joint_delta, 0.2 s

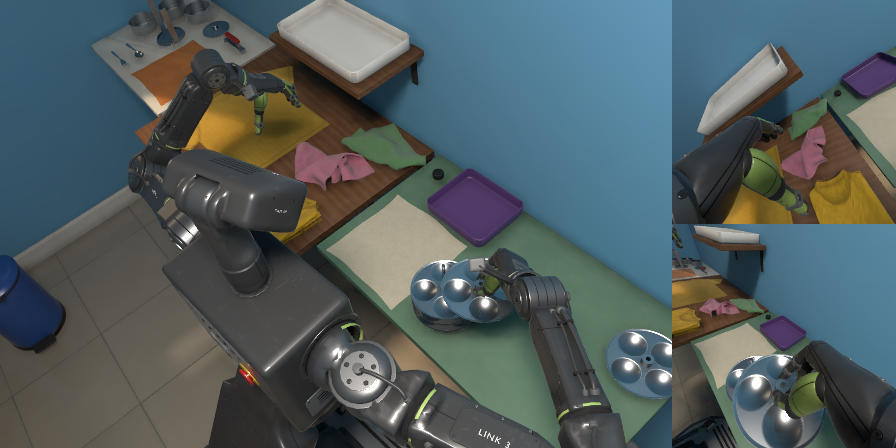R joints 98 79 -104 130 96 -39 32, 364 -168 216, -22 45 -86, 91 42 -1, 7, tips 16 31 124, 16 60 125, 7 45 62, -10 43 56, -22 42 51. L joints 9 72 30 120 76 -99 20, 376 429 318, 0 0 -100, -100 0 0, 96, tips 15 12 123, 21 -106 124, 4 -106 125, -13 -107 122, -28 -104 102. Torso joints 442. Base. Camera -121 -529 1182, 33 55 -77, 72 -67 -18

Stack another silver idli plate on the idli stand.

R499407494515378523673493t502515495i502486495m500500500r500500500l500500500 L499498501500499500499500 B500500500
